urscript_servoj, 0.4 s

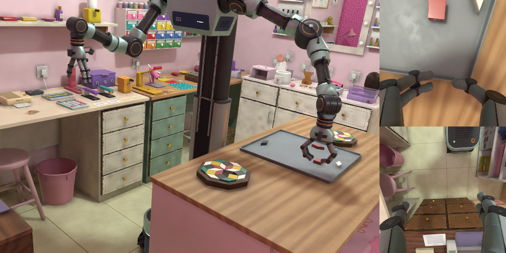R joints 29 7 86 7 -114 -91, 551 -281 243, 0 0 -100, 0 100 0, 126, tips 0 -75 146, 12 74 147, -12 74 147. L joints -46 67 57 105 -41 -133, 118 715 62, 0 0 -100, -12 99 0, 30, tips 0 24 129, 12 -23 131, -12 -23 131. Torso joints 931. Base. Camera 1470 1179 629, -72 -61 -33, -66 75 8
servoj([0.4991, 0.1212, 1.4934, 0.1169, -1.9919, -1.5820]) # right
rq_move(0) # right
set_thumb([0.000, -0.075, 0.146]) # right
set_index([0.012, 0.074, 0.147]) # right
set_middle([-0.012, 0.074, 0.147]) # right
servoj([-0.8050, 1.1633, 0.9930, 1.8260, -0.7130, -2.3167]) # left
rq_move(195) # left
set_thumb([0.000, 0.024, 0.129]) # left
set_index([0.012, -0.023, 0.131]) # left
set_middle([-0.012, -0.023, 0.131]) # left
set_torso([0.931])
set_base([0.000, 0.000, 0.0000])

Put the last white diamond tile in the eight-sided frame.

servoj([0.5113, 0.1294, 1.4620, 0.1260, -1.9769, -1.5857]) # right
servoj([-0.8238, 1.1770, 1.0203, 1.8208, -0.7008, -2.2856]) # left
rq_move(194) # left
set_middle([-0.012, -0.024, 0.131]) # left
set_base([-0.036, 0.028, 0.1586])
